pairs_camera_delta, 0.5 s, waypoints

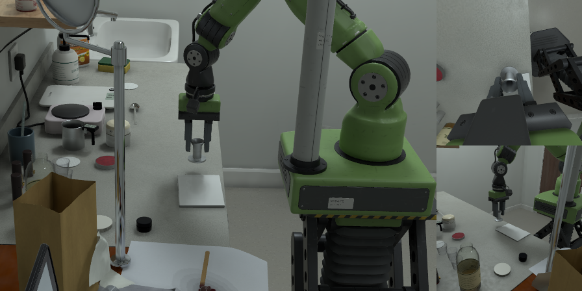R -49 -1 1718, -5 91 41, 100 3 6, 32. Camera 774, 5 -91 -41

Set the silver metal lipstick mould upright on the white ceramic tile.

position x=+10 y=+57 z=-80 rotation rx=-0.1 ry=+0.1 rz=-0.2 grip=-32
